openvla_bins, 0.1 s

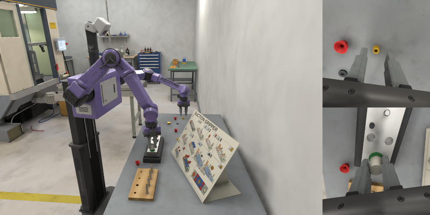R -51 217 1179, 2 94 34, 96 -11 24, 24. L 186 55 1742, 2 94 34, 99 -7 15, 34. Base. Camera 689, -2 -94 -34

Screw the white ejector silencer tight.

128 128 128 128 128 128 105 128 128 128 128 128 128 92 128 128 128
